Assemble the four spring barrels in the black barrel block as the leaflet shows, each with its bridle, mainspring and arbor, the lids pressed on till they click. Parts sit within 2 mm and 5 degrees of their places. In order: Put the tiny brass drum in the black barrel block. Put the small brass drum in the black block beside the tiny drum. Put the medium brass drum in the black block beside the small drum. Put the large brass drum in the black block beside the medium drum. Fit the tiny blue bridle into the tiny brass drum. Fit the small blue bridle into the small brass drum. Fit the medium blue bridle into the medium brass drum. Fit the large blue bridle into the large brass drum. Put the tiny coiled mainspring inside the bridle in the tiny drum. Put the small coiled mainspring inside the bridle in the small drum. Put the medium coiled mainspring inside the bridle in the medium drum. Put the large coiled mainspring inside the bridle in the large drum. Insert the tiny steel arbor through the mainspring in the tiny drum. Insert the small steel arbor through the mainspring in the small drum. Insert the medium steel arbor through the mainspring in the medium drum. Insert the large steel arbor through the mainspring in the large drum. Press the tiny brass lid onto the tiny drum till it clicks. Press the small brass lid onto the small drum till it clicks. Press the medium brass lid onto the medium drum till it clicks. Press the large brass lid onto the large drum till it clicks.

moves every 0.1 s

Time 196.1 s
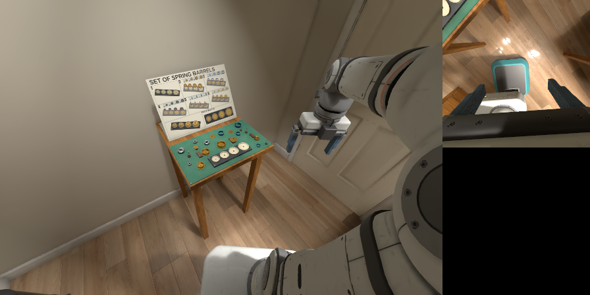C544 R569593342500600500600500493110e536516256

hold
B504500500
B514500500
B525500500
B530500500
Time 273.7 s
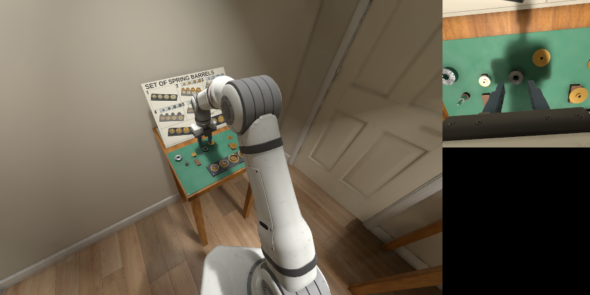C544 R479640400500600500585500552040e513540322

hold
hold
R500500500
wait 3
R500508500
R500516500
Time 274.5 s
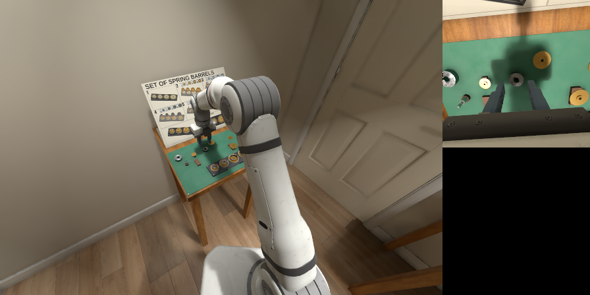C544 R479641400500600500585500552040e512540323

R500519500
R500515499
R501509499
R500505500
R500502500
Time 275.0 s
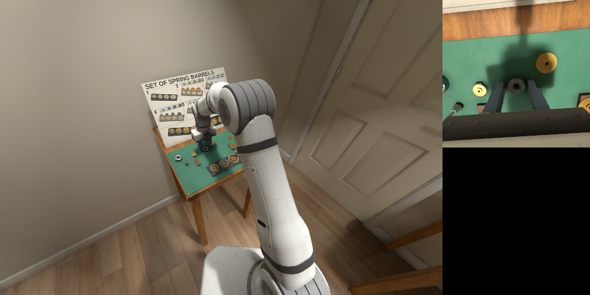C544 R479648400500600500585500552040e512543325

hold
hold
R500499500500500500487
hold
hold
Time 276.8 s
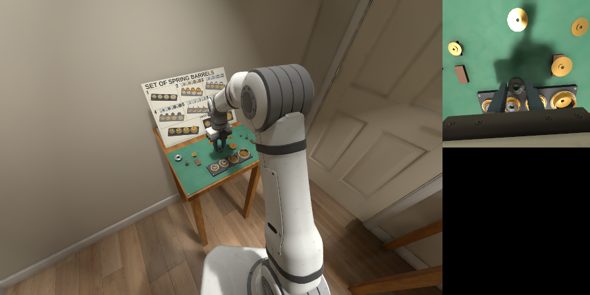C544 R500639389502600496585500552030e522533315

R542499479497500497500
R535500482497500497500
R524501487497500498500
R516502491497500498500
R508502495
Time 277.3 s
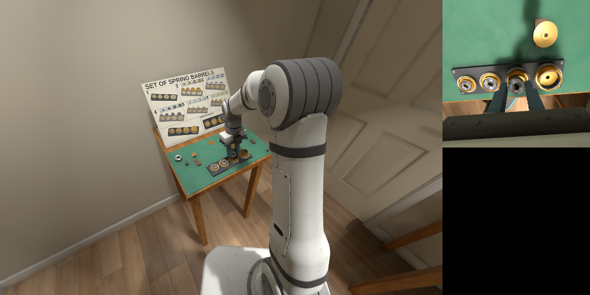C544 R514639382506599491585500552030e528529310

R504502498
hold
R501500500
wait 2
R500501500
R500503500
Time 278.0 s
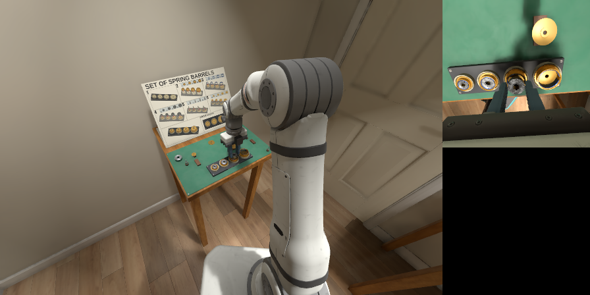C544 R515640381506599491585500552030e528529311

R499505501
R499506501502500502500
R500506500506500504500
R501504499509500505500
R500502499507500504500
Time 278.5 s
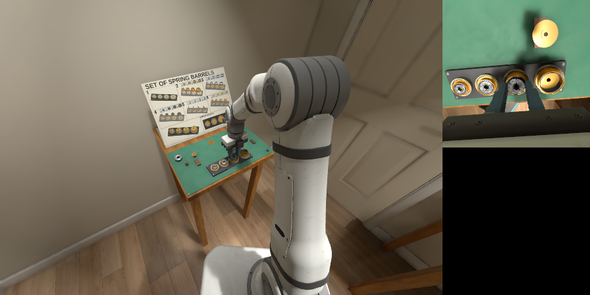C544 R515643382501600499585500552030e529528309

hold
hold
hold
R500499500500500500510
R500500500500500500508
hold
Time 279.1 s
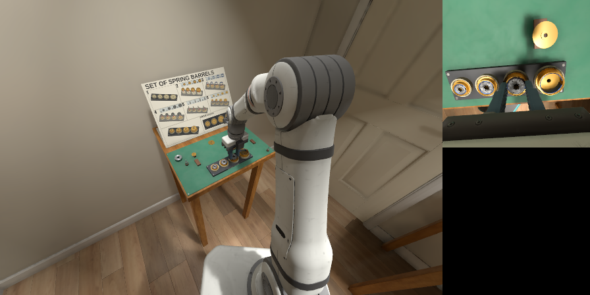C544 R515643382500600500585500552035e529527308

hold
hold
hold
R496495500
R490491500500500500508
R478491500
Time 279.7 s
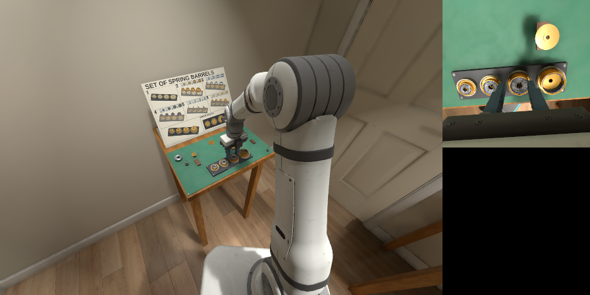C544 R512641382500600500585500552038e529527307

R467494501
R457496502
R450497502
R446498502
R446499502
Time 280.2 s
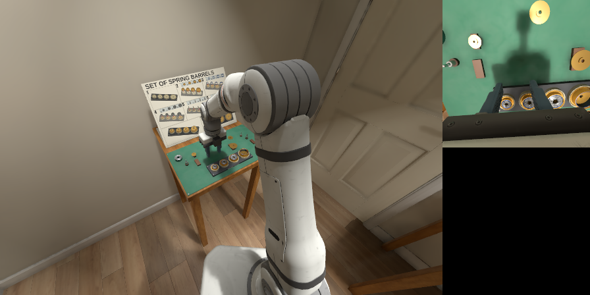C544 R488639383501600500585499552046e520529309

R446500502
R446499503
R446500503
R447501502
R452501501
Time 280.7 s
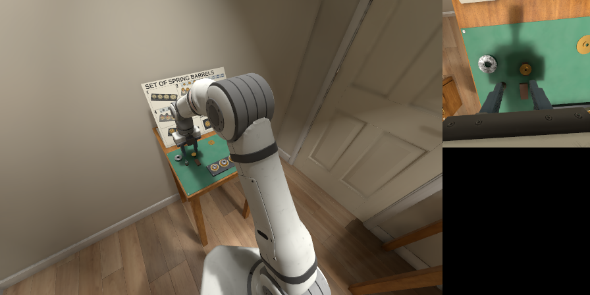C544 R460639384501600500585499552046e507536313

R458501501500500501500
R468501501
R477502502
R486502501
R492502500
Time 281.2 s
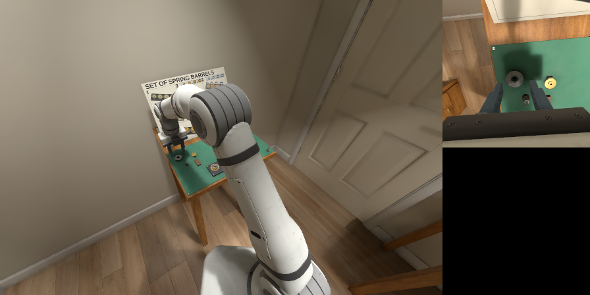C544 R447640385500600500585500552046e498542316

hold
hold
hold
R500507500
R500515500
R500518500
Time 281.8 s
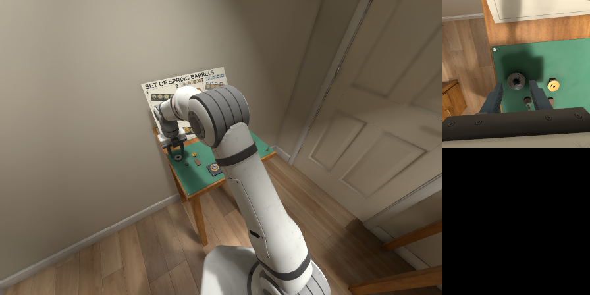C544 R447644384500600500585500552046e497543317

R500513500
R500508500
R500505500
hold
hold
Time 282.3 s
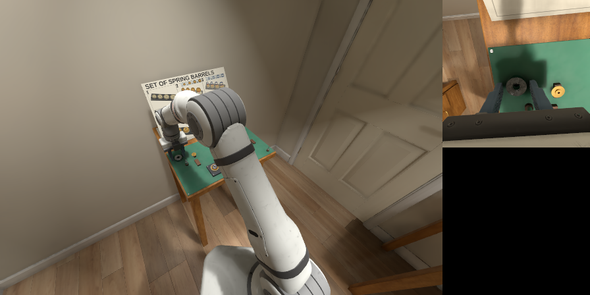C544 R447648384500600500585500552046e496544318

R500500500500500500487
R500500500
hold
hold
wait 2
R501492500
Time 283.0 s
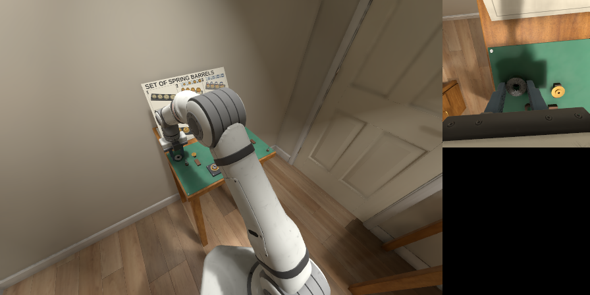C544 R447648385500600500585500552036e496544318

R503485500
R514480500
R526481501499500499500
R539484503
R546487504498500499500
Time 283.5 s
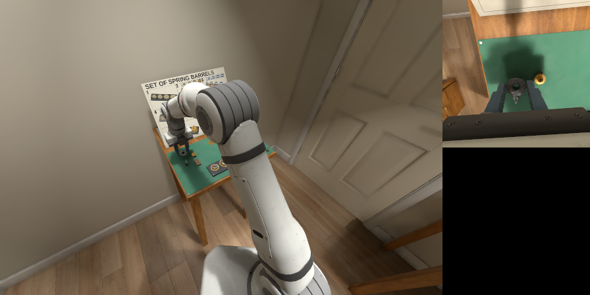C544 R456640385501600499585500552036e503539316

R552491503
R553493503498500499500
R552495503
R552495504498500498500
R552497504
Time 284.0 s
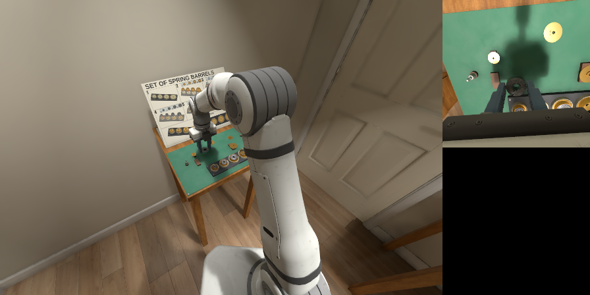C544 R483636387502600496585500552036e516533313

R552498504498500498500
R552499503
R552499503498500498500
R553500503
R551502504498500498500
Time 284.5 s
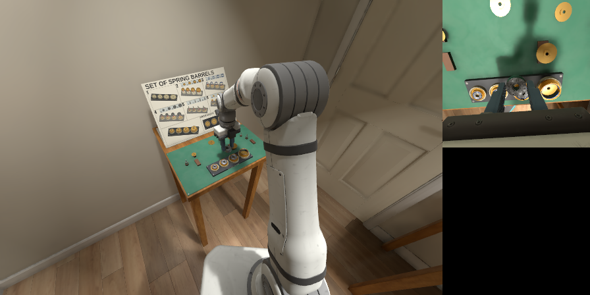C544 R510636389504600493585500552036e527530313

R545504503
R536504502499500499500
R526504501499500499500
R516504501
R508504501499500499500
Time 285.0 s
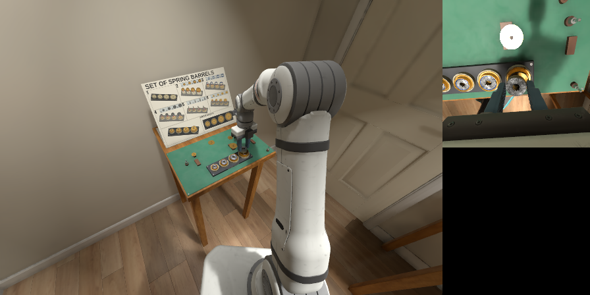C544 R527638390505599491585500552036e533531315

R503502500
R501501500
R501500500
hold
R500499500
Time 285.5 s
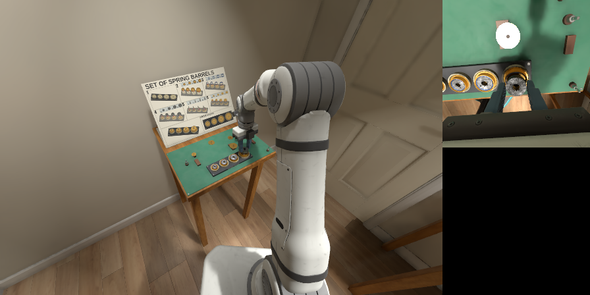C544 R528639390506599490585500552036e533531316

hold
R499502500
R500504500
R500506500
R500505500503500501500
R500505500507500504500
